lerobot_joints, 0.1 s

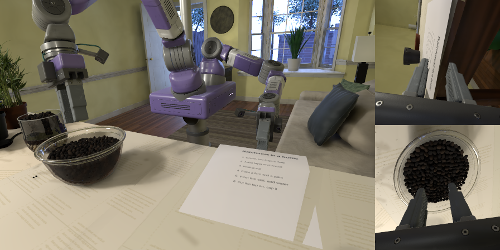R joints 68 13 -29 91 30 52 -14, 72 -683 1067, 25 -17 -95, 96 -10 27, 37. L joints 2 108 60 79 -19 -3 3, 410 -389 935, 12 -97 -21, -2 20 -98, 32. Torso joints 278. Camera 517 -946 1201, -49 80 -35, 86 50 -6
{"right_j1.pos": 67.8, "right_j2.pos": 13.5, "right_j3.pos": -29.4, "right_j4.pos": 90.6, "right_j5.pos": 30.1, "right_j6.pos": 51.8, "right_j7.pos": -13.6, "right_grip.pos": 40, "left_j1.pos": 1.9, "left_j2.pos": 108.1, "left_j3.pos": 59.7, "left_j4.pos": 78.6, "left_j5.pos": -18.7, "left_j6.pos": -3.2, "left_j7.pos": 3.3, "left_grip.pos": 34, "t1.pos": 277.9}

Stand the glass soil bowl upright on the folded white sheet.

{"right_j1.pos": 73.2, "right_j2.pos": 15.8, "right_j3.pos": -31.3, "right_j4.pos": 88.6, "right_j5.pos": 32.7, "right_j6.pos": 58.7, "right_j7.pos": -14.8, "right_grip.pos": 40, "left_j1.pos": 1.9, "left_j2.pos": 108.1, "left_j3.pos": 59.7, "left_j4.pos": 78.6, "left_j5.pos": -18.7, "left_j6.pos": -3.2, "left_j7.pos": 3.3, "left_grip.pos": 34, "t1.pos": 277.9}
